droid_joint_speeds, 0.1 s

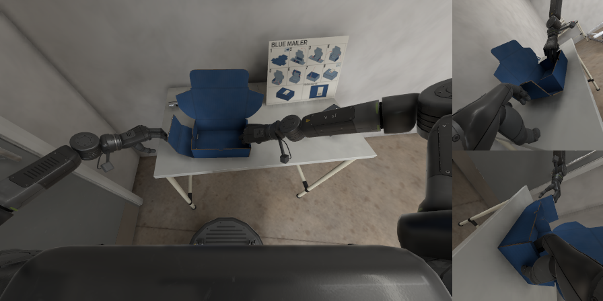R joints 98 39 -133 101 -21 1 68, 487 -98 40, 47 10 -88, -5 99 9, 4, tips 14 38 124, 23 57 125, 6 57 125, -10 43 56, -22 41 51. L joints 17 69 -33 100 131 -34 -75, 443 281 73, 27 -38 -88, -51 72 -47, 60, tips 15 -9 124, 24 -84 125, 6 -84 125, -10 -40 66, -22 -39 60. Torso joints 292. Base. Head 0 55. Camera 81 1 589, 54 0 -84, 0 -100 0

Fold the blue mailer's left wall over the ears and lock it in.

[0.00, 0.00, 0.01, 0.00, 0.00, 0.00, 0.00, 1.00, 0.000, 0.000, 0.000, 0.000, 0.000, 0.000, 0.000, 0.000, 0.000, 0.000, 0.000, 0.000, 0.000, 0.000, 0.000, -0.12, -0.29, 0.15, -0.11, 0.18, 0.01, -0.26, 0.42, 0.000, -0.030, 0.007, 0.007, 0.029, 0.000, 0.000, 0.028, 0.000, 0.000, 0.000, 0.000, 0.000, 0.000, 0.000, 0.000, 0.000, 0.000, 0.00, 0.00, 0.00]
